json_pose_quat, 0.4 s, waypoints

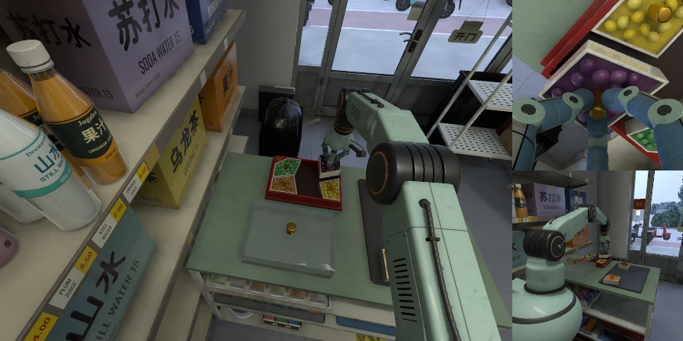R 693 76 100, 7 2 -100, -27 96 0, 8, tips 0 -12 146, 11 6 146, -10 6 147. Base. Camera 49 225 724, 65 12 -75, 19 -98 0
{"arm": {"position": [0.693, 0.076, 0.100], "rotation": [0.036, -0.134, 0.990, 0.004], "gripper": 0.008, "thumb": [0.000, -0.012, 0.146], "index": [0.011, 0.006, 0.146], "middle": [-0.010, 0.006, 0.147]}, "base": [0.000, 0.000, 0.000]}

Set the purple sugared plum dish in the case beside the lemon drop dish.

{"arm": {"position": [0.694, 0.075, 0.096], "rotation": [0.039, -0.134, 0.990, 0.006], "gripper": 0.000, "thumb": [0.000, -0.005, 0.143], "index": [0.001, 0.001, 0.141], "middle": [0.000, 0.001, 0.141]}}
